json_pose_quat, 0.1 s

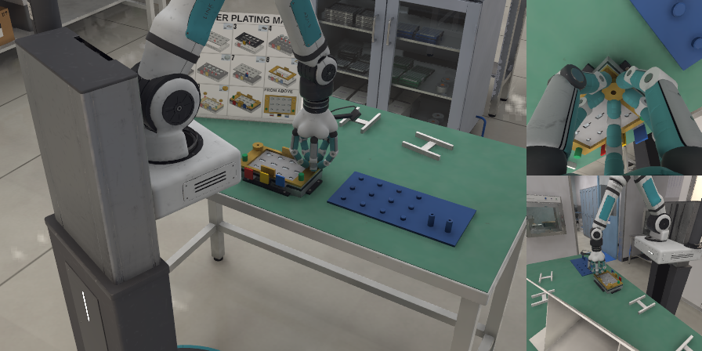R 461 0 54, 1 0 -100, -99 -16 -1, 21, tips 0 -19 146, 17 -5 146, 11 14 146, -11 15 146, -19 -7 146. Base. Camera -474 -977 919, 52 65 -56, 78 -63 -1
{"arm": {"position": [0.461, 0.000, 0.054], "rotation": [0.005, -0.761, 0.648, -0.002], "gripper": 0.021, "thumb": [0.000, -0.019, 0.146], "index": [0.017, -0.005, 0.146], "middle": [0.011, 0.014, 0.146], "ring": [-0.011, 0.015, 0.146], "little": [-0.019, -0.007, 0.146]}, "base": [0.000, 0.000, 0.000]}

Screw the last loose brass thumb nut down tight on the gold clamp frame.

{"arm": {"position": [0.461, 0.001, 0.054], "rotation": [0.004, -0.768, 0.640, -0.002], "gripper": 0.006, "thumb": [0.000, -0.014, 0.144], "index": [0.010, -0.004, 0.143], "middle": [0.005, 0.010, 0.143], "ring": [-0.008, 0.010, 0.143], "little": [-0.012, -0.004, 0.143]}}
